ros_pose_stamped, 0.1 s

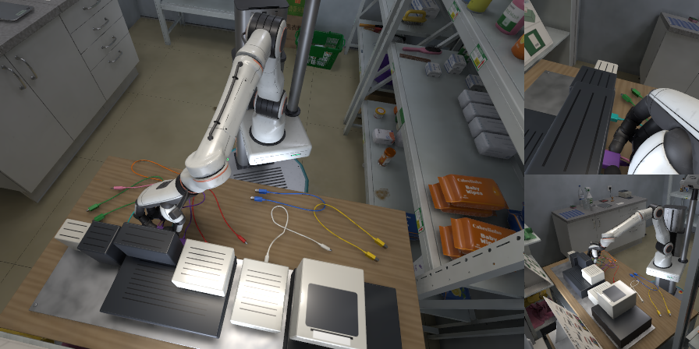R 535 -445 97, 32 -16 -93, -55 -83 -4, 5, tips 20 48 153, 26 85 156, 9 64 90, -14 60 80, -31 59 72. Base. Camera 866 -269 810, -54 18 -82, 23 97 5
pose: {position: {x: 0.5345, y: -0.4453, z: 0.0971}, orientation: {x: 0.941, y: -0.286, z: 0.179, w: 0.033}}
gripper: {position: 0.0050}
thumb: {thumb_x: 0.0205, thumb_y: 0.0483, thumb_z: 0.1528}
index: {index_x: 0.0259, index_y: 0.0853, index_z: 0.1561}
middle: {middle_x: 0.0089, middle_y: 0.0639, middle_z: 0.0895}
ring: {ring_x: -0.0138, ring_y: 0.0603, ring_z: 0.0797}
little: {little_x: -0.0310, little_y: 0.0590, little_z: 0.0722}
base: {forward: 0.0000, left: 0.0000, turn_left: 0.000}

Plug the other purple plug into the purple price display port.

pose: {position: {x: 0.5358, y: -0.4450, z: 0.0966}, orientation: {x: 0.941, y: -0.285, z: 0.177, w: 0.033}}
gripper: {position: 0.0067}
thumb: {thumb_x: 0.0205, thumb_y: 0.0463, thumb_z: 0.1528}
index: {index_x: 0.0258, index_y: 0.0855, index_z: 0.1560}
middle: {middle_x: 0.0089, middle_y: 0.0640, middle_z: 0.0896}
ring: {ring_x: -0.0140, ring_y: 0.0592, ring_z: 0.0796}
little: {little_x: -0.0305, little_y: 0.0590, little_z: 0.0721}
base: {forward: 0.0001, left: 0.0000, turn_left: 0.000}
